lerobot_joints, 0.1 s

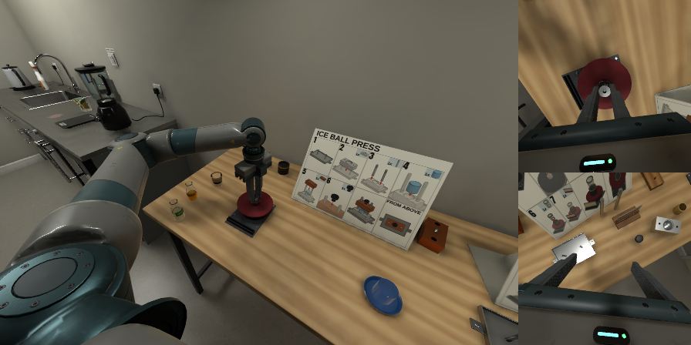R joints 58 89 -38 134 -96 101 79, 427 -505 212, 28 -20 -94, -59 -81 0, 128. L joints 74 58 -72 114 -96 97 133, 540 335 78, 0 0 -100, 98 -19 0, 25. Torso joints 720. Base. Head 33 38. Camera 126 46 579, 66 43 -61, 54 -84 0
{"right_j1.pos": 58.0, "right_j2.pos": 88.8, "right_j3.pos": -37.8, "right_j4.pos": 134.4, "right_j5.pos": -96.5, "right_j6.pos": 101.4, "right_j7.pos": 78.8, "right_grip.pos": 100, "left_j1.pos": 74.4, "left_j2.pos": 58.5, "left_j3.pos": -72.3, "left_j4.pos": 114.2, "left_j5.pos": -95.8, "left_j6.pos": 97.0, "left_j7.pos": 133.2, "left_grip.pos": 20, "t1.pos": 720.4, "forward.pos": 0.0, "left.pos": 0.0, "turn_left.pos": 0.0, "pan.pos": 33.0, "tilt.pos": 37.6}

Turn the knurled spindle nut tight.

{"right_j1.pos": 58.0, "right_j2.pos": 88.7, "right_j3.pos": -37.8, "right_j4.pos": 134.4, "right_j5.pos": -96.5, "right_j6.pos": 101.4, "right_j7.pos": 78.8, "right_grip.pos": 100, "left_j1.pos": 75.9, "left_j2.pos": 58.7, "left_j3.pos": -74.1, "left_j4.pos": 114.0, "left_j5.pos": -95.2, "left_j6.pos": 96.1, "left_j7.pos": 95.7, "left_grip.pos": 0, "t1.pos": 720.7, "forward.pos": 0.0, "left.pos": 0.1, "turn_left.pos": 0.0, "pan.pos": 33.0, "tilt.pos": 37.6}
